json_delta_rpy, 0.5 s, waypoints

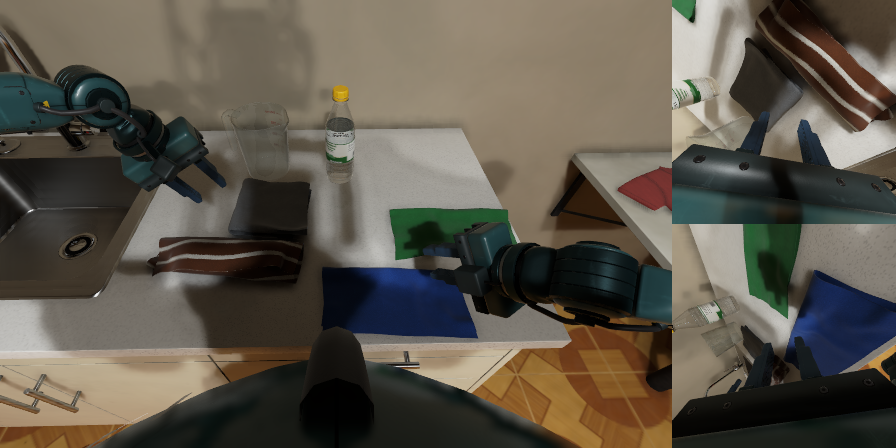R 396 -156 1000, 58 44 -68, -60 -33 -73, 30. L 528 226 1036, 26 -30 -92, -37 84 -39, 41. Base. Head 0 48. Camera 108 0 1407, 67 0 -74, 0 -100 0

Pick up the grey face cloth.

{"right": {"position": {"x": -0.2, "y": 0.0, "z": 0.1}}, "left": {"position": {"x": 59.5, "y": -3.0, "z": -31.0}, "rotation": {"roll": 6.4, "pitch": 3.2, "yaw": -20.3}, "grip": 0.40}, "head": {"pan": 0.0, "tilt": -0.1}}
